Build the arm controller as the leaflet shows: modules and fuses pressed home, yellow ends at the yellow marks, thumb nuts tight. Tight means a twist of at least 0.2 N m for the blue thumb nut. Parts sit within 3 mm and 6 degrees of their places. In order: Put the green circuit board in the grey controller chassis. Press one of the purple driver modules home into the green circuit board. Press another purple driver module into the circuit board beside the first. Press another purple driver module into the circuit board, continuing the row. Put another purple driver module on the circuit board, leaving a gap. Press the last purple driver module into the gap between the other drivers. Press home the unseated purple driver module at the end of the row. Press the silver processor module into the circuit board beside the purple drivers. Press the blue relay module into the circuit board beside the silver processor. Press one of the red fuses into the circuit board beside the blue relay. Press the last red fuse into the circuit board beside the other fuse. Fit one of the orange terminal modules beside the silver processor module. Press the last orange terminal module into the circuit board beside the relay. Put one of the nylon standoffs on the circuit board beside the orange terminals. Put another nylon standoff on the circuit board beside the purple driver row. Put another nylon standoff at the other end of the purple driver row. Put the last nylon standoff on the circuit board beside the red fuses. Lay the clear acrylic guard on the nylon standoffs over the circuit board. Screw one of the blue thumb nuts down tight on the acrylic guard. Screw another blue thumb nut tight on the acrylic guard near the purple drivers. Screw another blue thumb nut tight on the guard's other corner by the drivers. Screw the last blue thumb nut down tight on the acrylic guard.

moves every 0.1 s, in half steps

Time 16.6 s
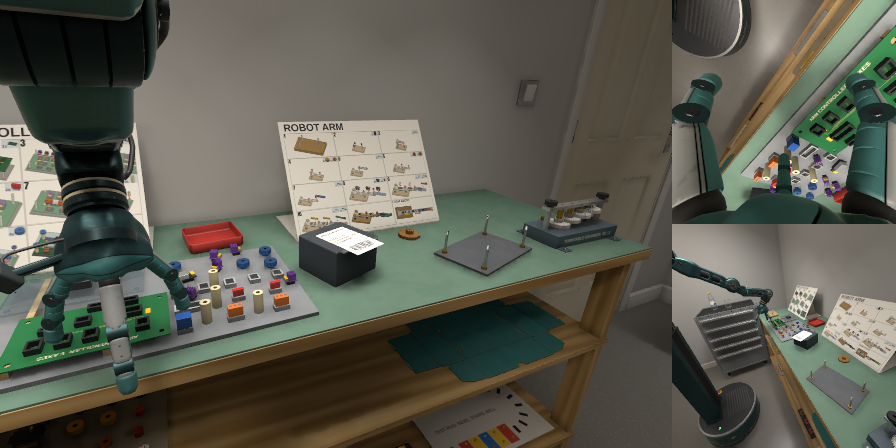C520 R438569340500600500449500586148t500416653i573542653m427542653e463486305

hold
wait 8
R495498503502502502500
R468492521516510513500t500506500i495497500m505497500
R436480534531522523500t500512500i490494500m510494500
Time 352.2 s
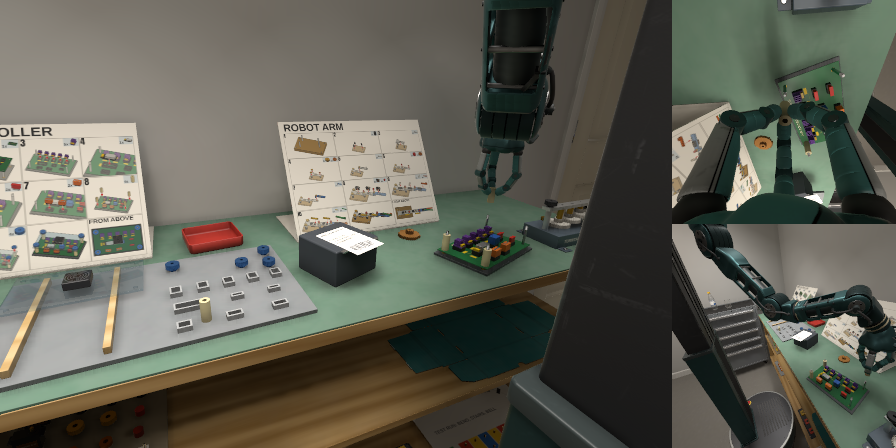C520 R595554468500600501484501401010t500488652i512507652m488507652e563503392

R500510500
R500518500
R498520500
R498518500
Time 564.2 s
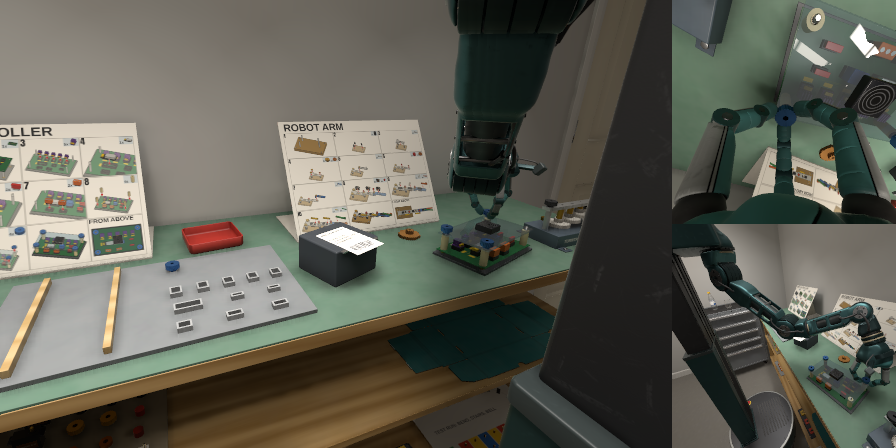C520 R595569469500600501407500464021t500482652i519511652m486508652e558527400

R498498499498584499500t500510495i488493494m513492493
R498498499498584499500
R497498498500584500500
R497498498499578502500t500510496
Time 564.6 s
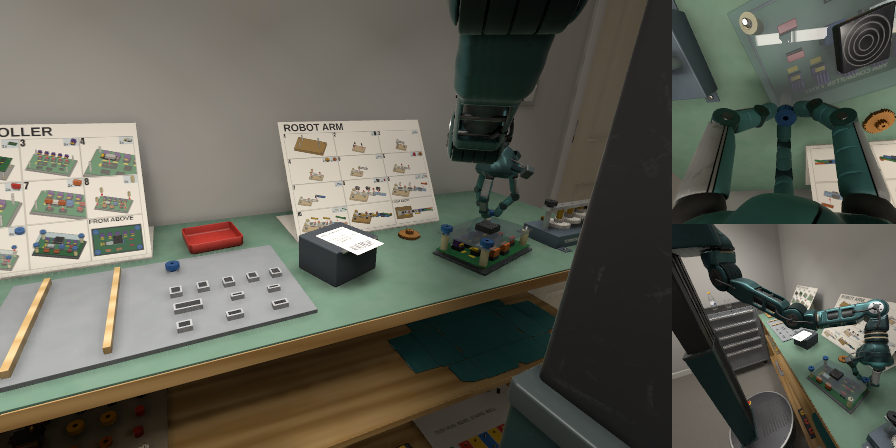C520 R596569468500600501403500526020t500482652i519511651m486508652e558516408

R497498498499548502500
hold
hold
hold
Rt500505498i494496498m506496497
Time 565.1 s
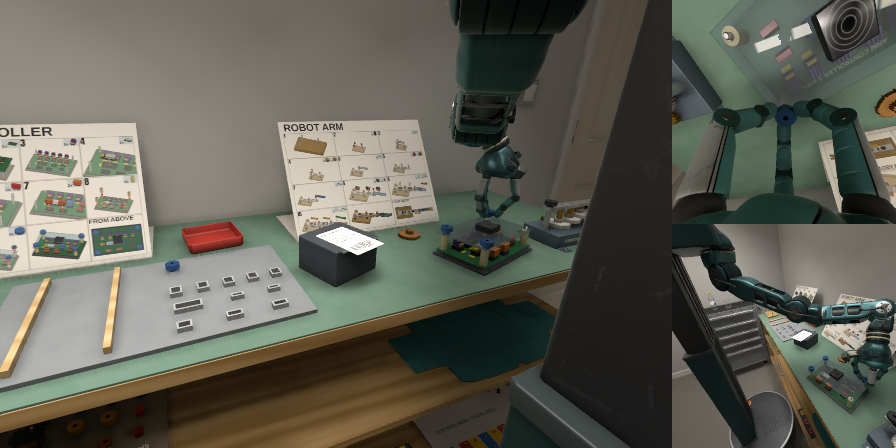C520 R596569468500600500408500539020t500482652i519511652m486508652e559508412

R496498499499496502500t500501500i499500500m501500500
R496498499499494502500t500499500i501500500m499500500
R496500499500488500500t500498500i501501500m499501500
R496500499500460500500t500498499i502501499m499501499
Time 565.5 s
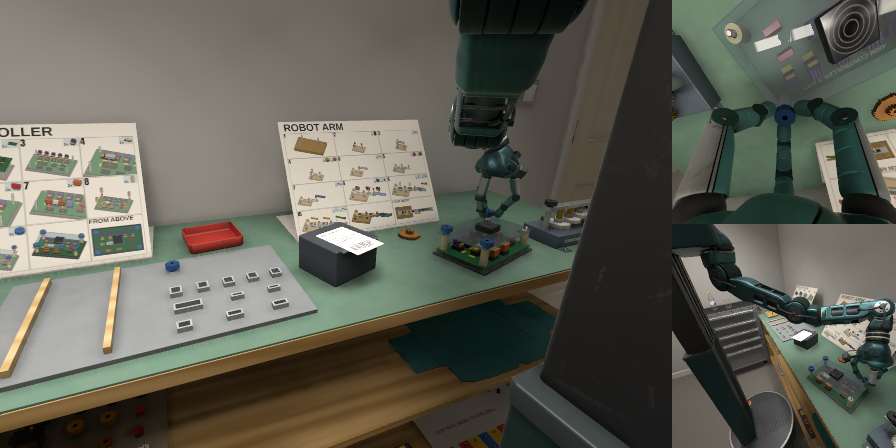C520 R595569468500600500405500532025t500480653i520511652m484509653e559510411

R496500499500432500500
R498500499500418500500i501500500
R500500500500414500500i499499500
R500500500500414500500i497498500
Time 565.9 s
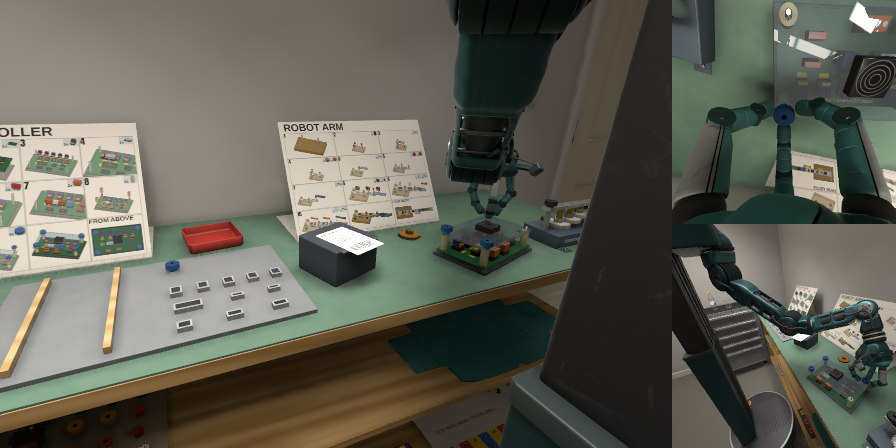C520 R595569468500600500404500471026t500479652i520512652m484509652e558523403

R500500500500416500500
R501500498500416500500
R502500501502422501500
R503500500502452501500
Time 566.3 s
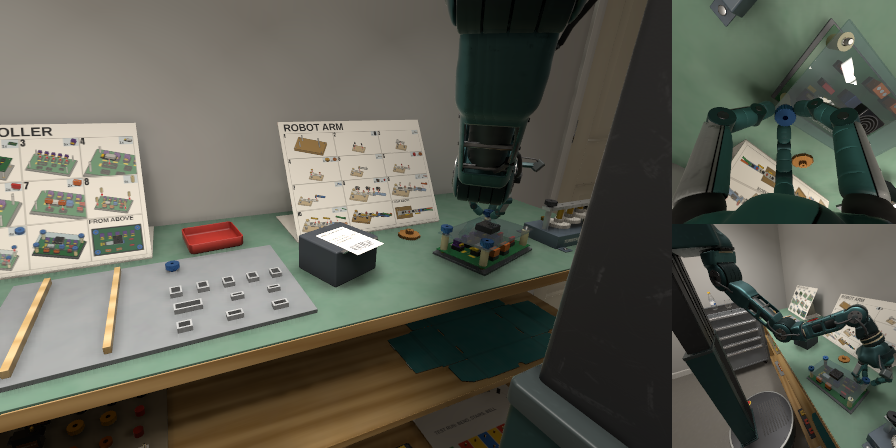C520 R595569468500600500436500423025t500479652i519511652m483510652e560530397

R502500501500482500500
hold
Ri498499499
Rt500501501i501500501m499501501
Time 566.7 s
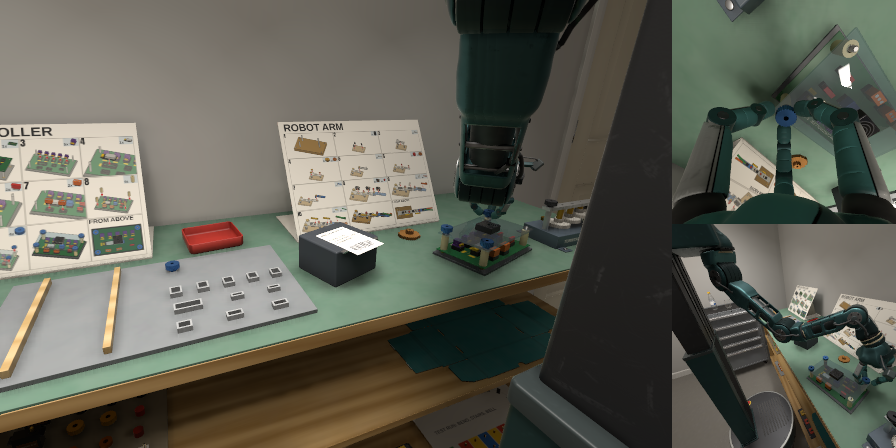C520 R595569468500600500439500421025t500479652i519511652m483510652e560530396

R500500500502502501500t500503501
R500500500500504500500t500504501
R498502499500506500500t500505500
R498500499500506500500t500506500
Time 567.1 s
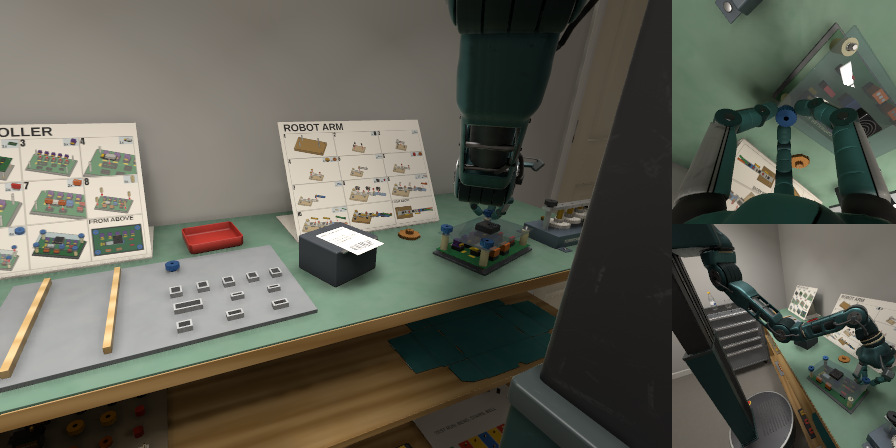C520 R595569469500600500437500423025t500482653i520512653m482510653e560530396

R498500499500504500500t500503498i496498498m504498498
R498500499500510500500t500506496i491495496m509495496
R500500497500538500500t500510494i486492493m513492493
R498500499500566500500t500511495m513493494
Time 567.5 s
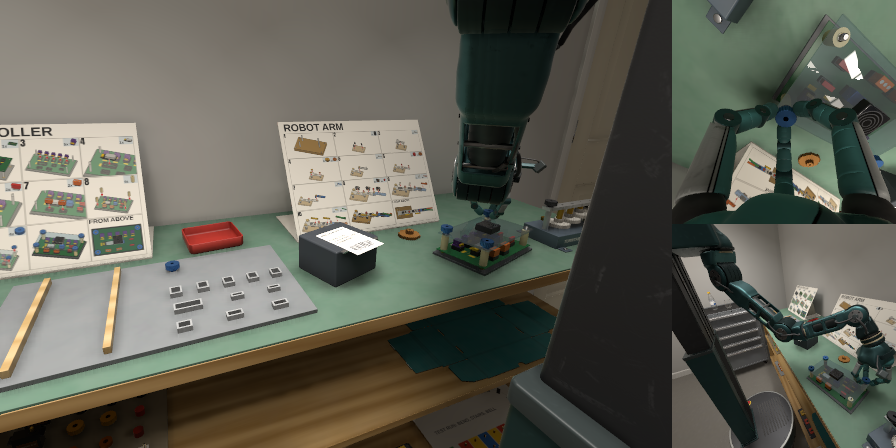C520 R595569468500600500422500437021t500483652i518510652m484509652e559530397

R498500499500580500500
R498498499500586500500
R498498499498586499500m511493494
R496498499497584500500m511493494
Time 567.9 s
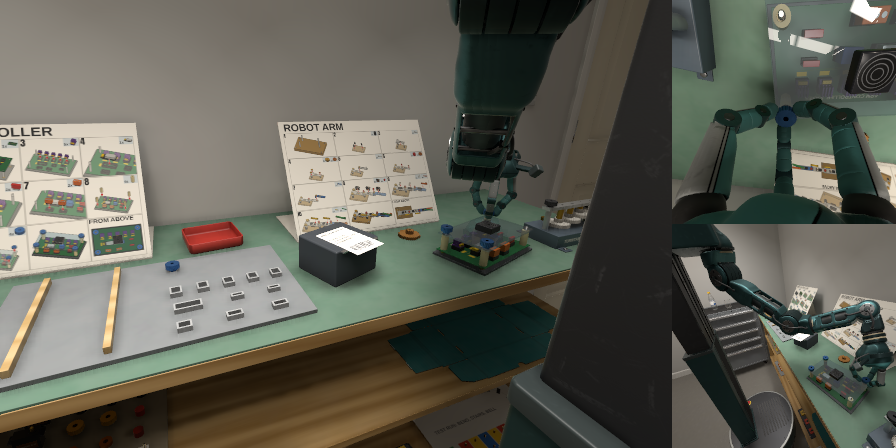C520 R596569468500600500400500495020t500483652i518510652m485509652e558522404

R496498499499582502500
R496498499500578500500
R496498499498550499500
R494498501498518499500
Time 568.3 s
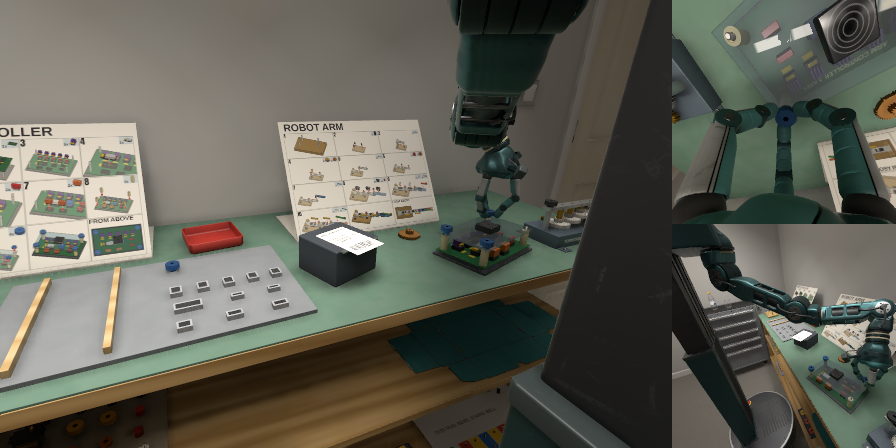C520 R596569468500600500408500539020t500483652i518510652m485509652e559509412

R494498501
Ri488492494m511492494
Rt500509496i491493496m509494495
Rt500503499i496497499m503497499
R494498501500496500500t500499500i501500500m499500500
Rt500499500
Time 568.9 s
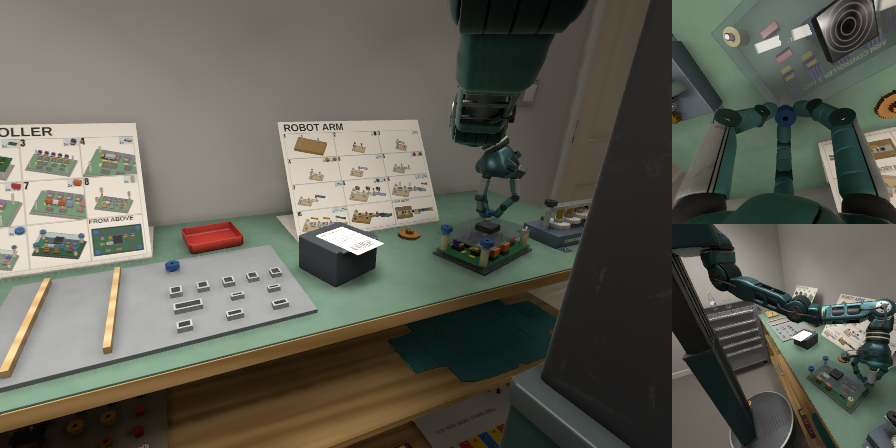C520 R596569468501600500408501538022t500482653i519511652m484509652e559509412

R496500499499492502500t500499499i502501499m499501499
R497500500499464502500t500499500i502501500m498501500
R499500502502434501500t500499499m498501500
R500500500502418501500t500500499i499500500
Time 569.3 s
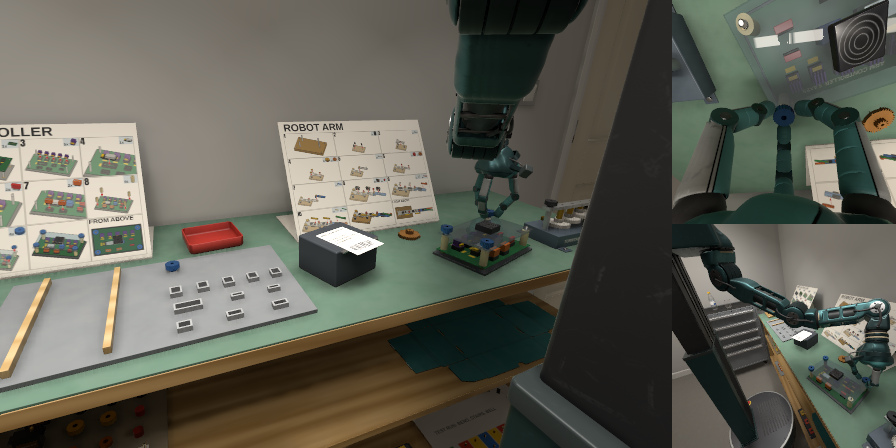C520 R595569468500600500401500513027t500479653i520512652m482510652e558516408

R500500500500414500500i498499500
R500500500501416498500
R500500500501416498500
R501500498500416500500
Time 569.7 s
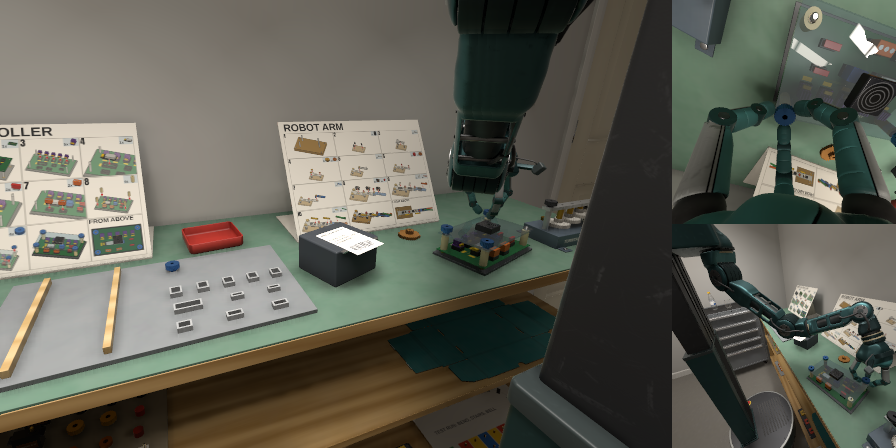C520 R595569468500600500413500451027t500479652i520511652m482511652e558527400

R501500498500420500500
R503500500500448500500i498499499
R502500501502480501500
hold
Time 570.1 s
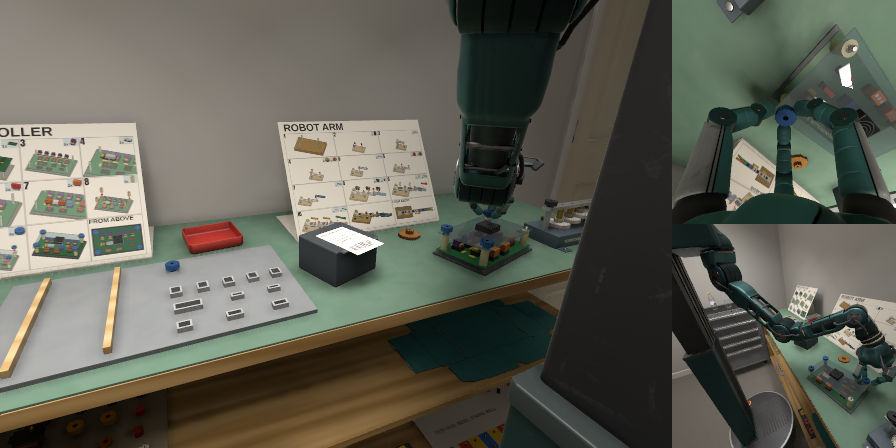C520 R595569468500600500438500421026t500479652i519511652m482511652e560530396

R500500500500500500500
R500500500t500501500i501500500m501500500
R500500500500502500500t500504501m503498501
R500502500500504500500
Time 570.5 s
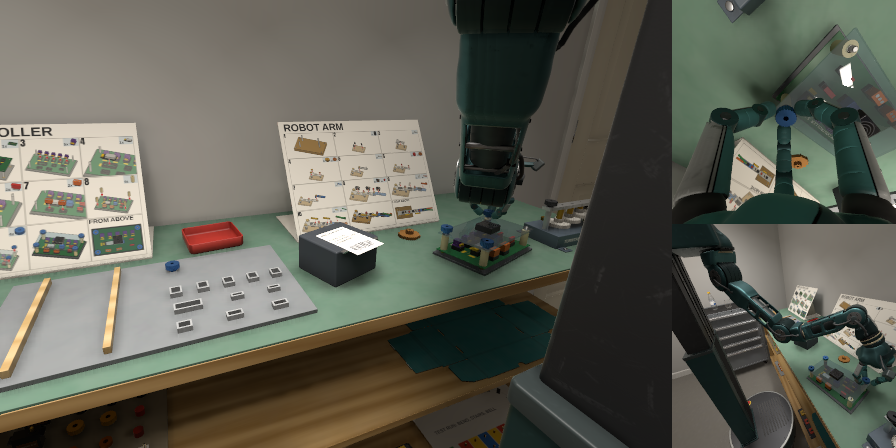C520 R595569468500600500438500422025t500481653i520512652m483510652e560530396

R498502499500504500500t500504500m504498500
R498500499500506500500t500501499m501499499
Rt500505497i495497498m505497497
R500500500500508500500t500509496i491495496m509495495
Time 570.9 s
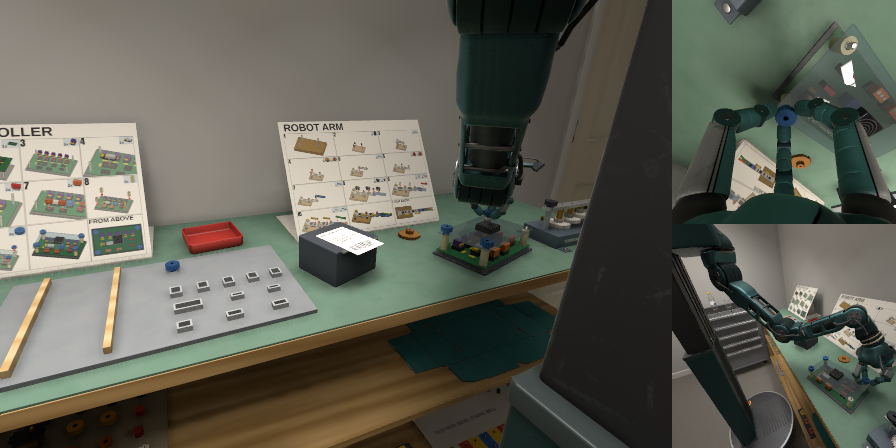C520 R595569468500600500435500424023t500482653i520511652m484509652e560530396

R500500500500534500500t500511495i488493495m512493494
R498500499499566502500t500508497i492495497m510494496
R498498499500580500500m509495496
R498500499498584499500t500509496i492495496m510494495
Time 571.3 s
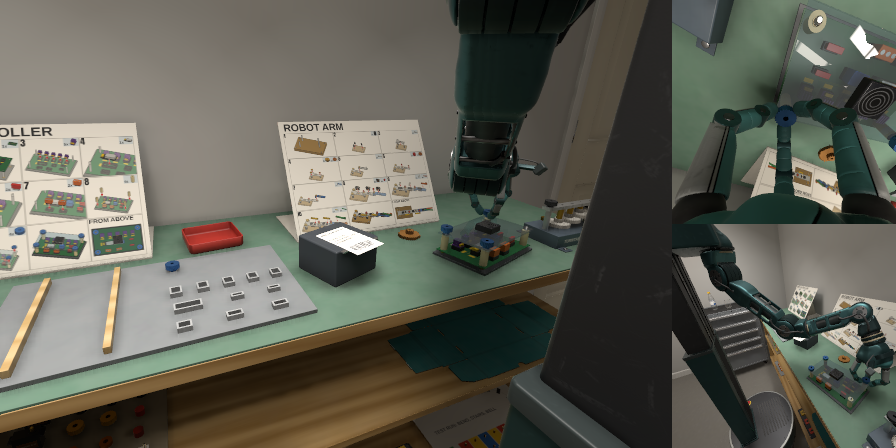C520 R595569468500600501407500463021t500483652i518511652m485509652e558527400

R498500499498584499500t500510495i490494495m511493494
R496500499500584500500t500511495i489493495m512492493
R496498499500582500500
R496498499499578502500
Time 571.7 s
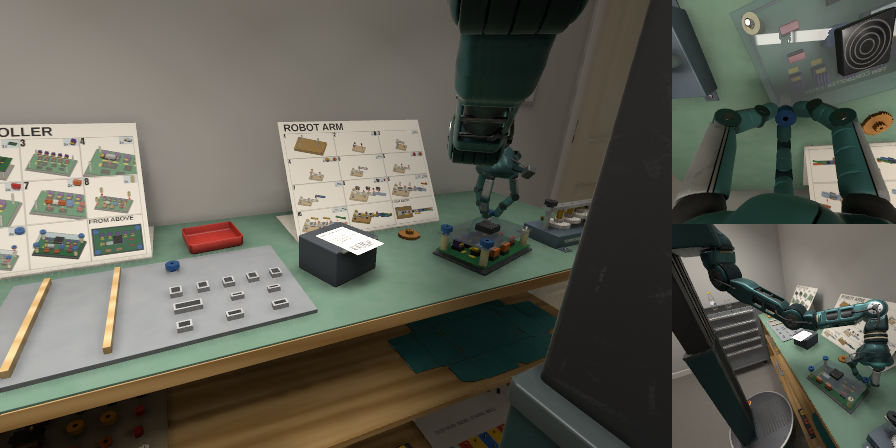C520 R596569468500600501403500523020t500483652i518510651m485509652e558516408

R496498499497554500500
hold
hold
hold
Rt500507497i494496497m507495496
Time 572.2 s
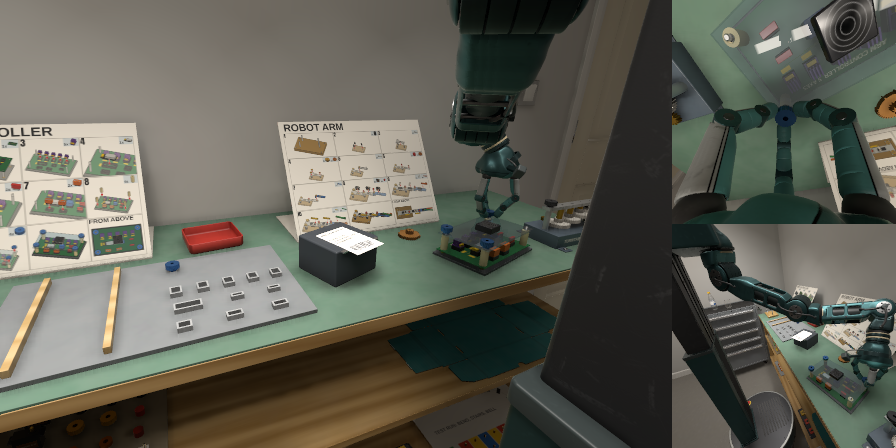C520 R596569468501600500408501539020t500483652i518510652m485509652e559508412

R494500501502496501500t500501500i499499500m501499500
R494500501502494501500t500499500i501500500m499500500
R496498499500488500500t500499500i501501500m499501500
R496500502499460502500t500499499i502501499m498501499
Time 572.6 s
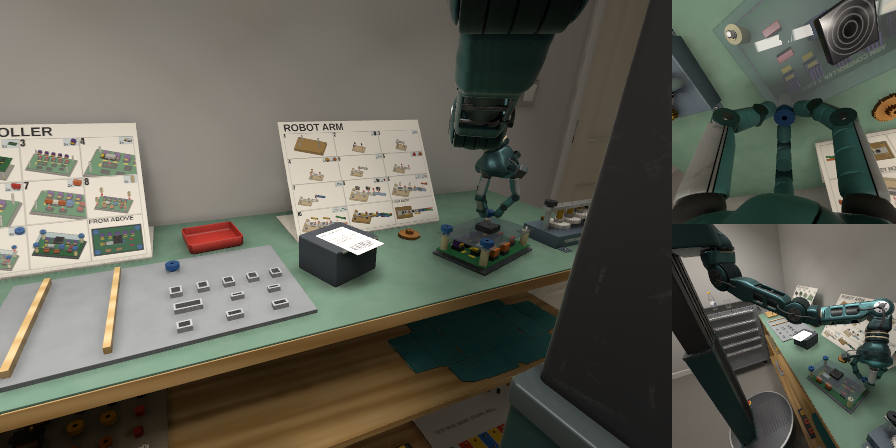C520 R595569468501600500405500531024t500480653i519511652m484510652e559510411

R497502500499432502500t500499499i502501500
R498500499500418500500i501501500
R500500500500414500500i499499500
R500500500500414500500i498499500
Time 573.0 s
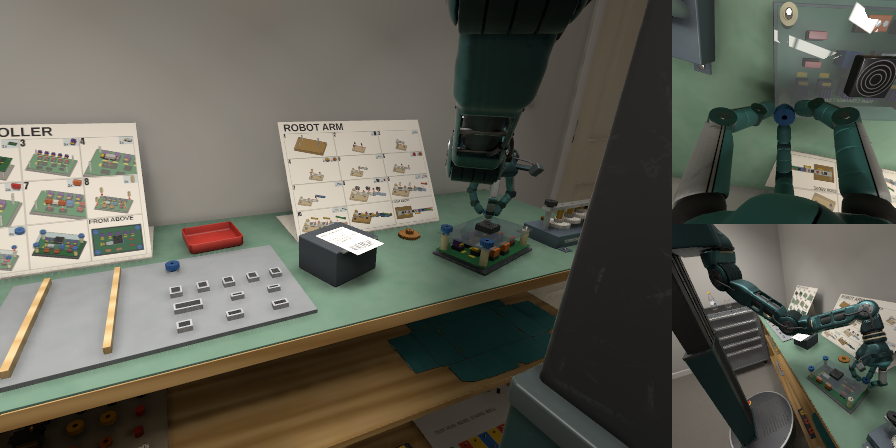C520 R595569468500600499404500471026t500479652i520511651m482510652e558523403

R500500500502416501500
R501500498502416501500
R502500501501422498500i498499500
R502500501501452498500
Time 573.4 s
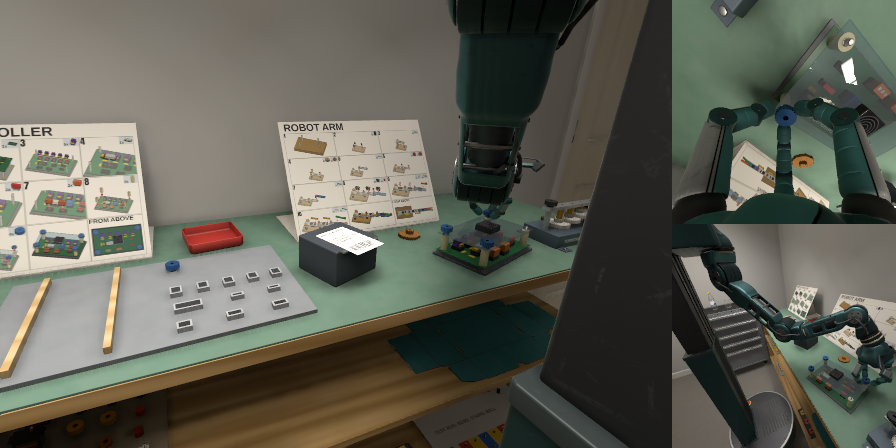C520 R595569468501600500436500423026t500479652i520511652m482510652e560530397

R500500500502482501500
Ri497498499
hold
R500500500t500502500i499500500m501500501
R500500500500502500500t500504500i501500500m503499501
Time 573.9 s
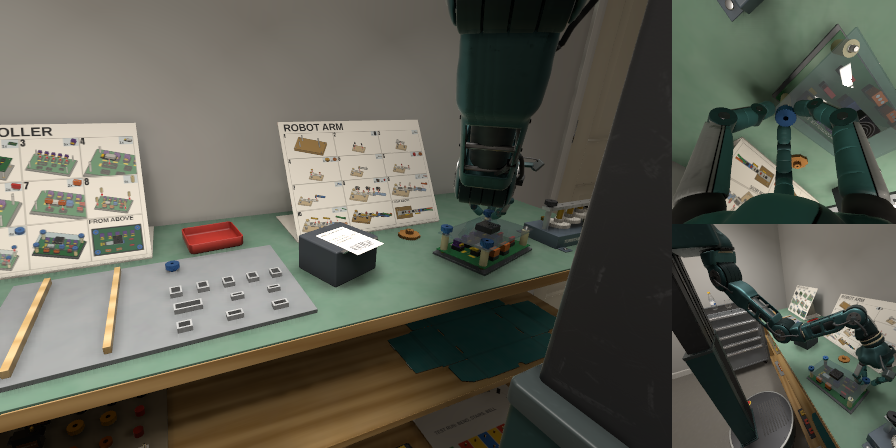C520 R595569468500600501439500421026t500479652i519511652m482510652e560530396

R500500500498504499500t500504500
R500500500498506499500t500504500m504498500
R498502499500506500500t500502499i496498499m503498498
R500502497500504500500t500504498i492495497m507496496
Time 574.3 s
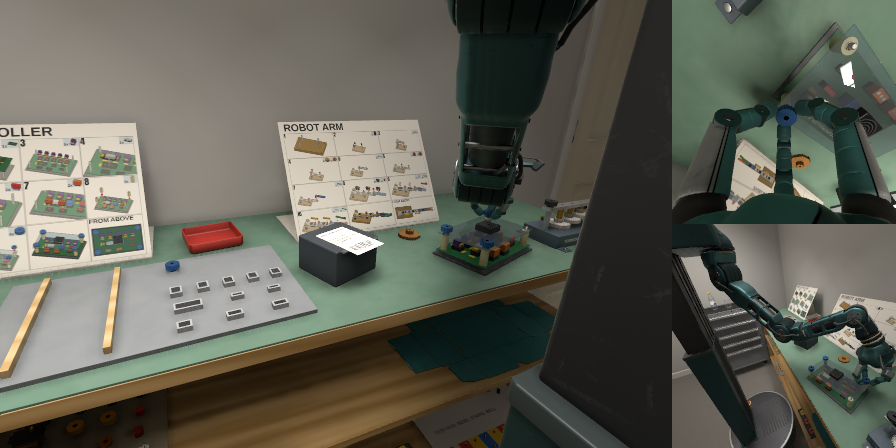C520 R595569469500600500436500423023t500482653i520512652m484509653e560530396

R500500497500510500500t500505497i491495496m508496495
R501500498499538502500t500507497i491495496m509495496
R501500498499566502500i491495496m509495496
R498500499500580500500t500507497m508495496
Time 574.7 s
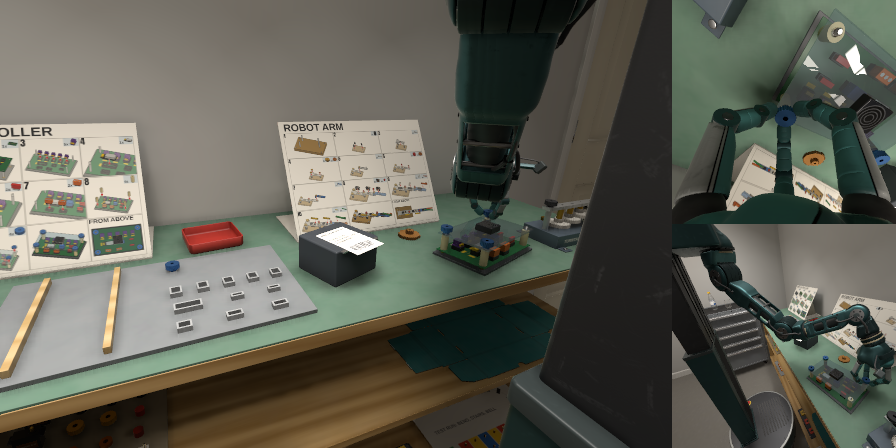C520 R595569468499600500418499443021t500482652i519511652m485509652e559528399

R498500499500584500500m509495495
R498498499498584499500t500509496i490494495m510494495
R498498499498584499500i488493495m511493494
R497500498498584499500t500510495i488493494m511493494
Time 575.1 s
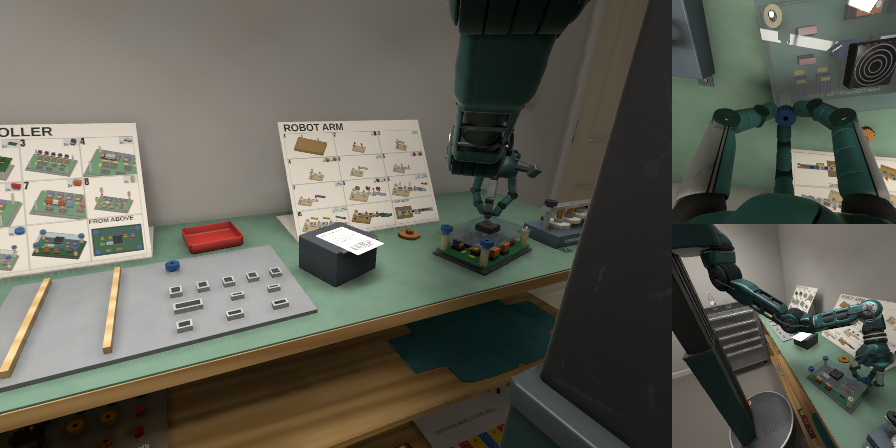C520 R596569468500600500400500503021t500483652i518511652m485509652e558519406

R497498498500578500500m511493493
R497498498500548500500m511492493
Rm511492494
R496498499499502502500
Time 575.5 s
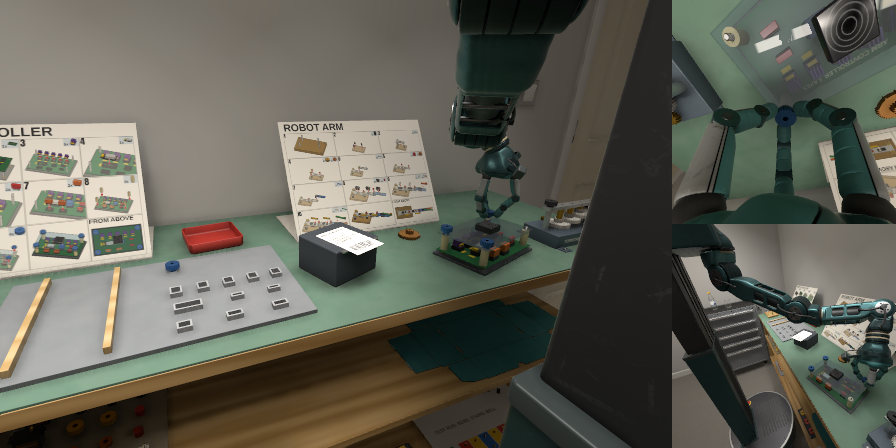C520 R596569468501600500408501539020t500483652i518511652m485509651e559509412

hold
Rm511492494
Rt500507497i491494496m509494496
Rt500502499i497498499m503498499
R496498499500496500500t500499500i501500500m499500500
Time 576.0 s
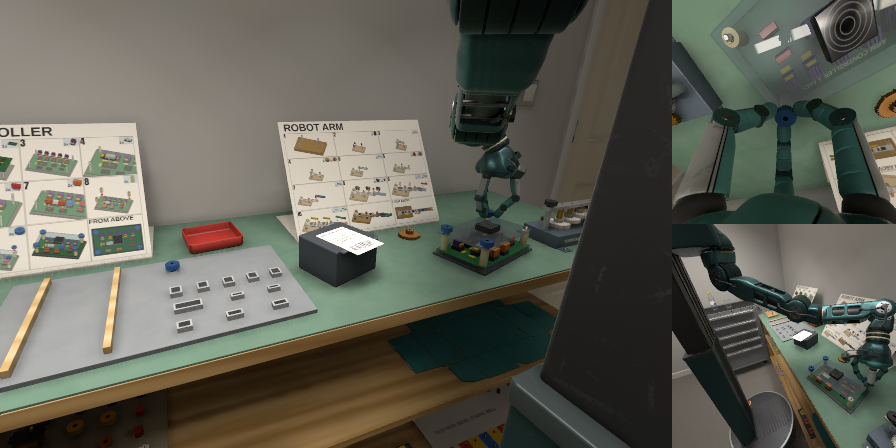C520 R596569468500600500408500539021t500482652i518511652m485509652e559508412

R496500499500494500500t500499500i501501500
R496500499500488500500t500499500i502501500m499501500
R497500500500460503500t500499500
R497500500500430503500m499500499
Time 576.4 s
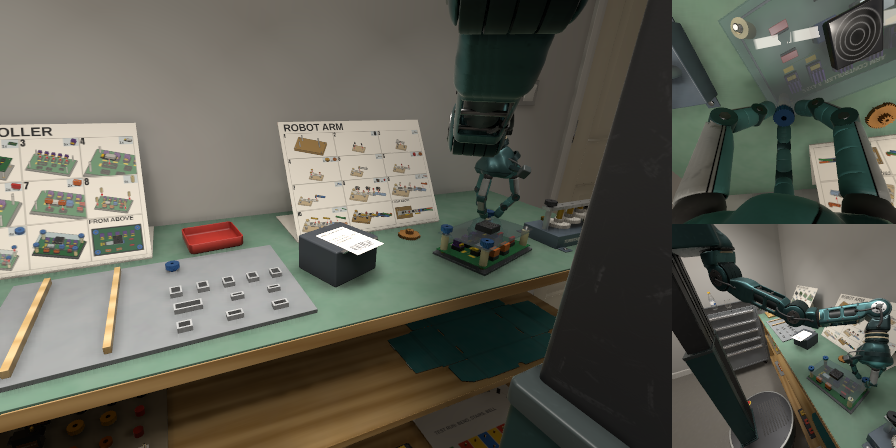C520 R595569468500600500402500519026t500479652i520512652m483510652e559513410

R500500500500416500500t500500499i499499500
R500500500501414498500
R500500500500416500500t500501499
R500500500500416500500
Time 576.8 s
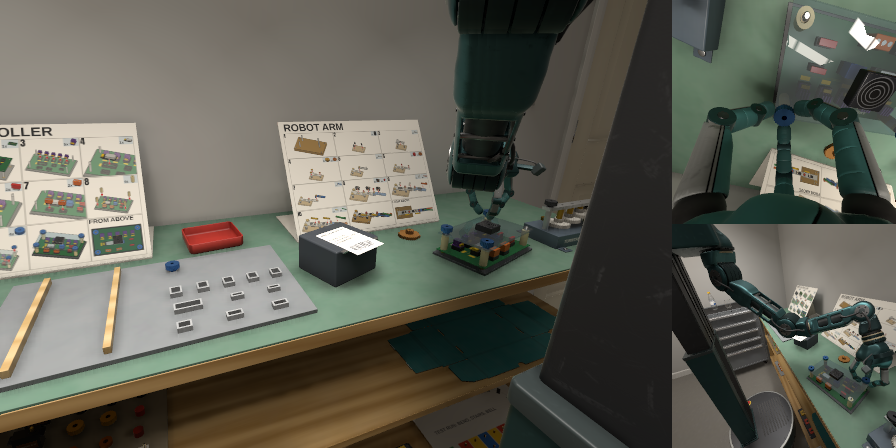C520 R595569468500600499410500457026t500479652i519511652m482510651e558526401

R500500500502416501500
R500500500502422501500
R503500500501452498500
R502500501501482498500i499499499
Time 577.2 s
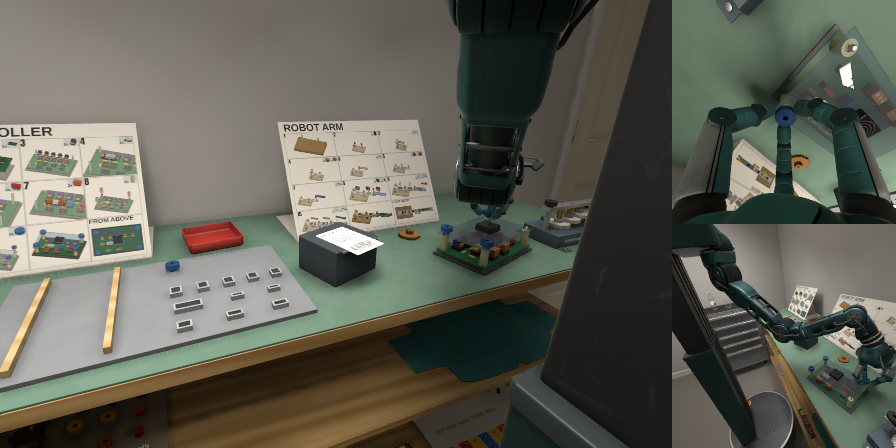C520 R595569468500600500437500422026t500480651i520511652m482510651e560530396

R500500500
hold
Rt500500501i501500500m500500501
R500500500500502500500t500503501m502499501
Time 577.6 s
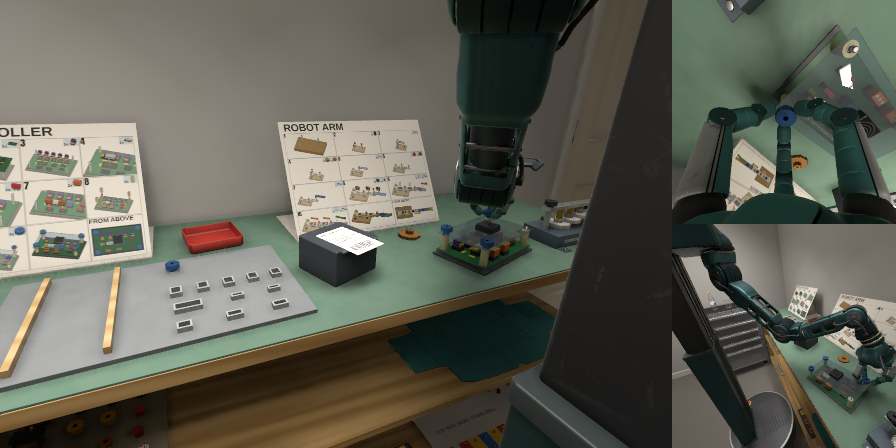C520 R595569468500600500438501421026t500480652i520511652m482510652e560530396

R499500502499504502500m503498501
R499500502499506502500t500504500m504498500
R500500500500506500500t500505500m505497500
Rt500503499i496498499m504497498
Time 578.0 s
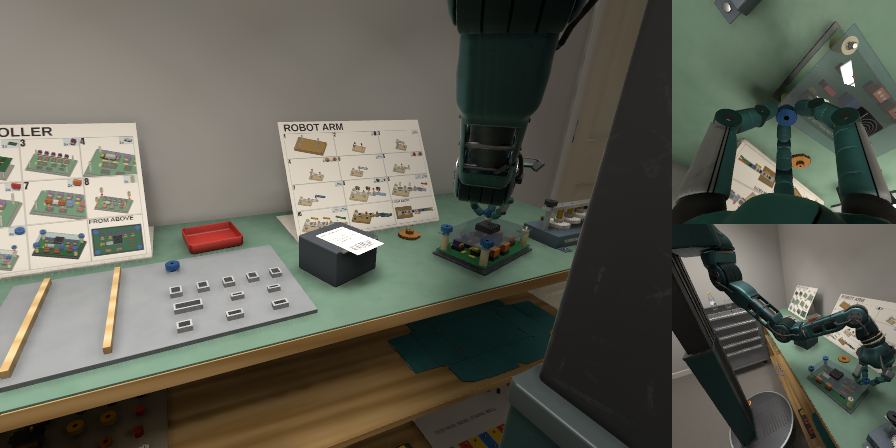C520 R595569469500600500436500424023t500483653i520512652m484509653e560530396

R498500499500510500500t500506497i491495497m509495495
R500502497500538500500t500509495i488493495m512493493
R500500500500566500500m512493493
R498500499498580499500t500507496i493496496m509495495
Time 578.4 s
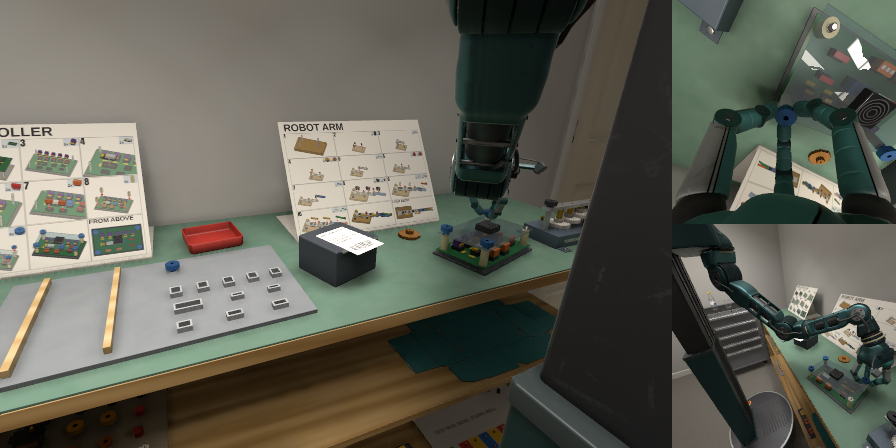C520 R595569469500600500414500450020t500483652i518511652m485508652e559528398

R498500499498584499500t500508496i491495496m510494494
R498500499500584500500t500509496i490494496m511494494
R498498499500584500500t500511495i489493495m512493493
R496498499500582500500
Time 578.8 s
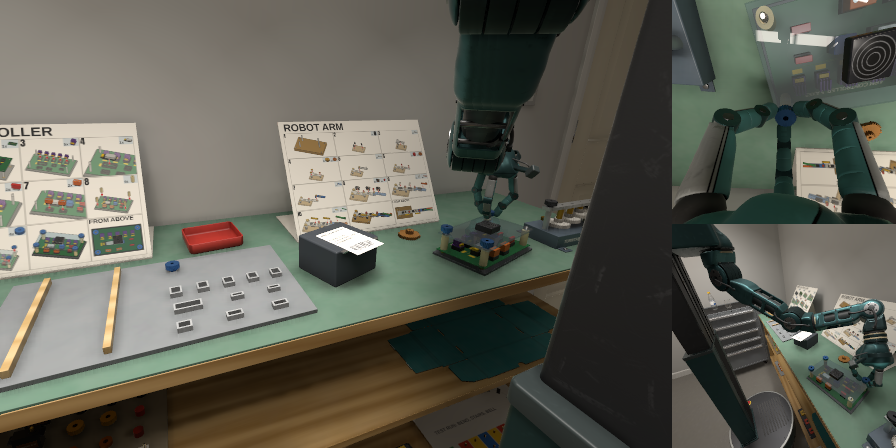C520 R596569468500600501401500510020t500483652i518510652m485508652e558519406

R496500499499578502500
R496498499499550502500
hold
hold
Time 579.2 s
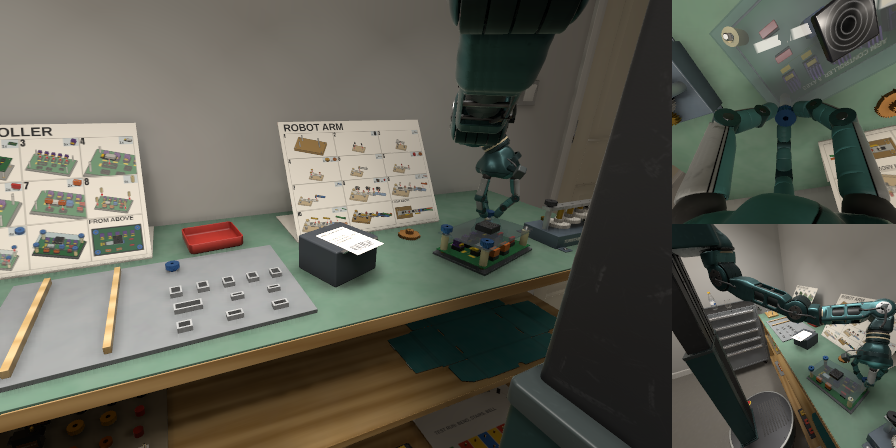C520 R596569468500600500408500539020t500483652i518510652m485508652e560508412

R494498501500500500500
hold
hold
R494498501499496502500t500508496i492494496m509494495
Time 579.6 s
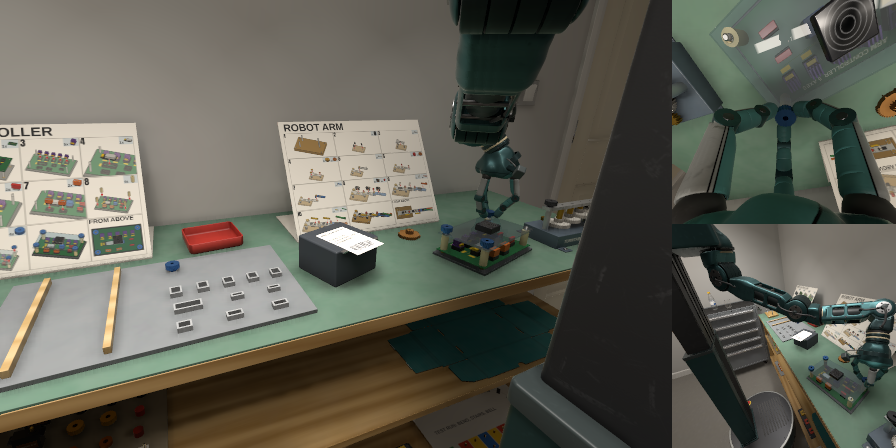C520 R596569468501600500408500540020t500483652i518510652m485508652e559508412

R494498501499494502500t500503499i497498499m504498499
R494500501500494500500t500499500i501500500m499500500
R496500499500488500500t500499500i501501500
R496500499500460503500t500499500i502501500m498501500
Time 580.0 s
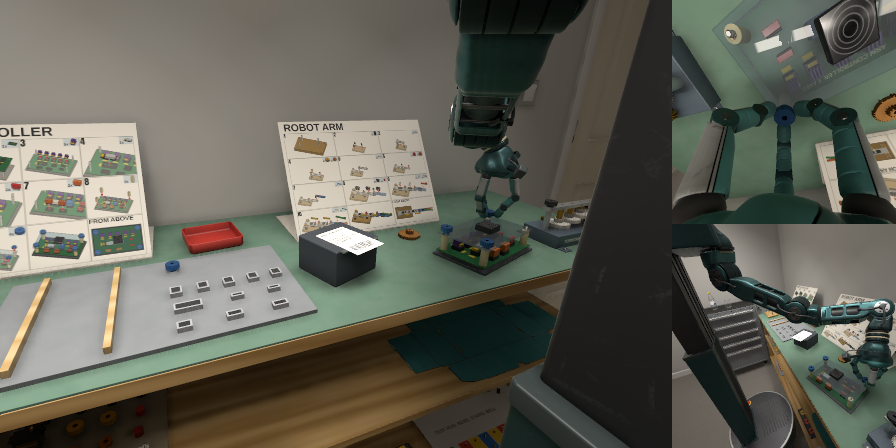C520 R595569468500600500405500532024t500480653i519511652m484509652e559509411

R497500500500432503500t500499500i502501500
R499500502500418500500t500500499i501500500
R499500502501414498500i499499500
R500500500501414498500i498499500
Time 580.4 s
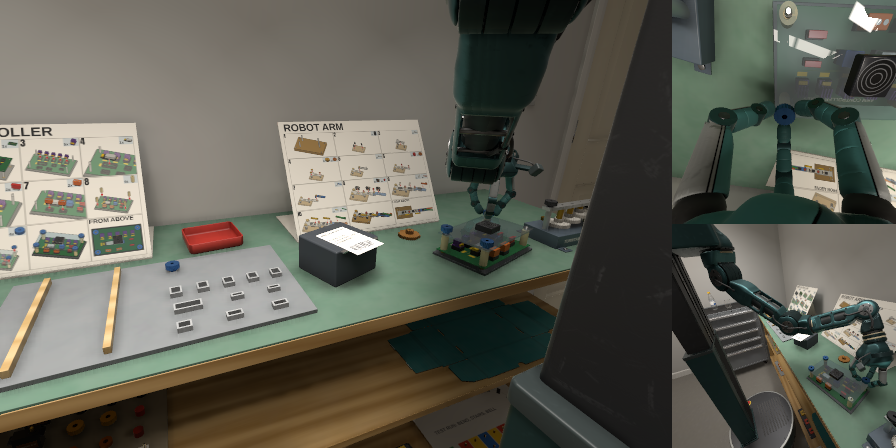C520 R595569469500600500404500471026t500479652i520511652m483510652e558523403

R500500500500414500500
R500500500500416500500
R503500500502422501500
R503500500502450501500i498499499
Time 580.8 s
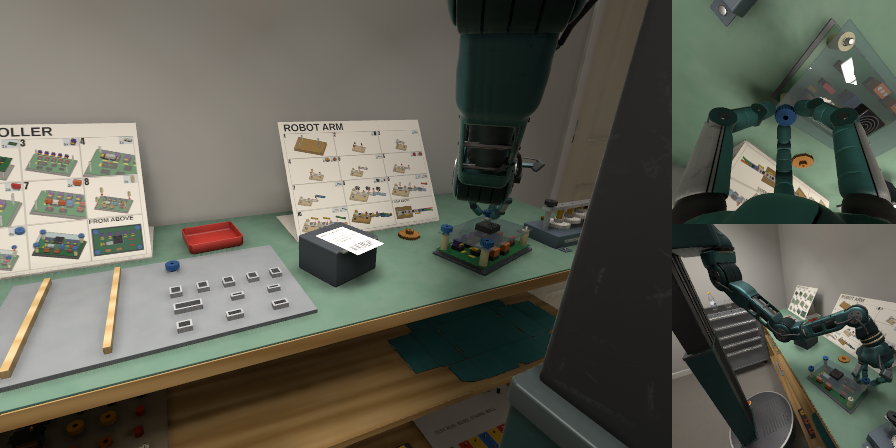C520 R595569468500600500436500423026t500479652i520511652m483510652e560530397

Ri497498499
hold
hold
R500500500500502500500t500504500i501500500m504498500
R500502500500504500500
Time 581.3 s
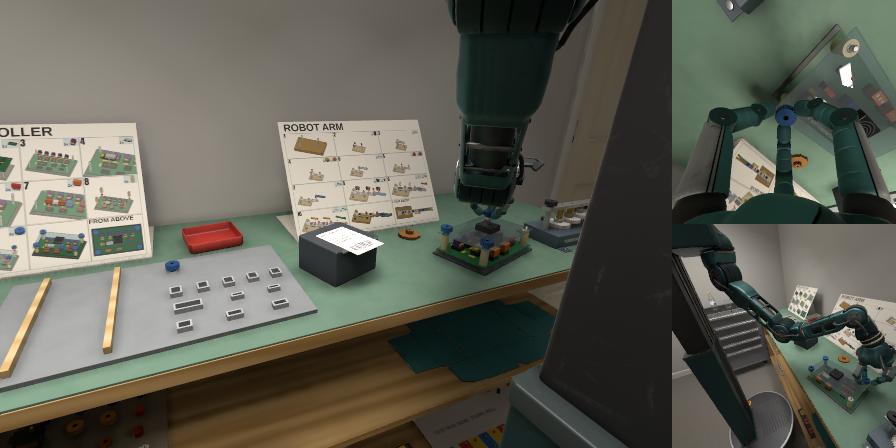C520 R595569468500600500438500421025t500480652i520511652m483510653e560530396

R500502500500506500500m504497500
Rt500500499i497498499m503498498
R500500500500504500500t500504498i491495497m508496496
R500500500500510500500t500509496i486492494m512493493
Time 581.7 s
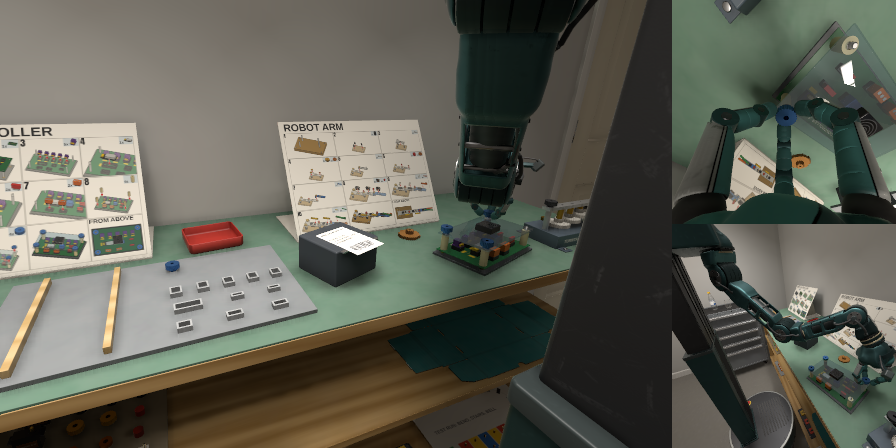C520 R595569469500600500436500424022t500482652i519511652m485509653e560530396

R500500500500538500500t500510496i486492494m513492493
R500500500500568500500t500506497i491495496m509495495
R498500499498580499500i492495496
R498500499498582499500i491495496m510495495
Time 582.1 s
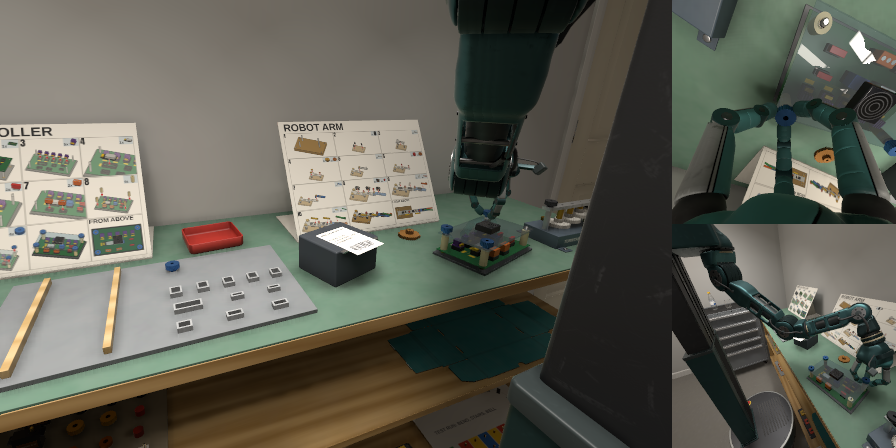C520 R595569468500600500410500457021t500482652i518511652m486508652e558527400

R498500499500584500500t500508496i490494495m511494494
R498500499500584500500t500509496i489493494m512493493
R498498499499582502500t500510496i488493494
R497498500499576502500
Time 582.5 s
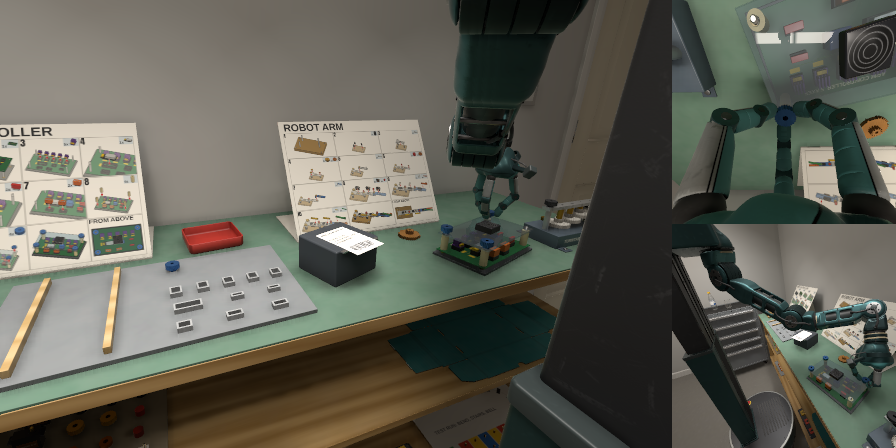C520 R596569468500600500402500518020t500482651i518510652m486508652e558515408

R496498499500550500500
R496498499
hold
hold
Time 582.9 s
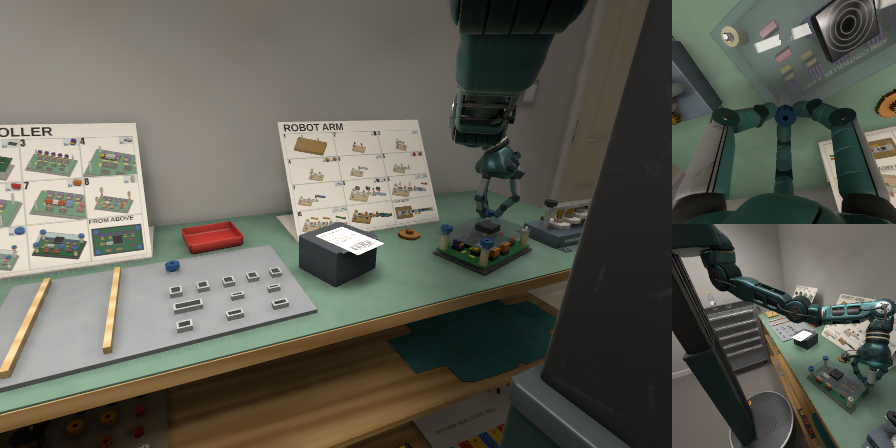C520 R596569468500600500408500539020t500482652i518510652m486508652e559508412

R496498499499498502500t500505498i494496497m507496497
R496498499499496502500t500501500i499500500m501500500
R496500499500494500500t500499500i501500500m499500500
R496500499500488500500t500499500i501501500m499501500
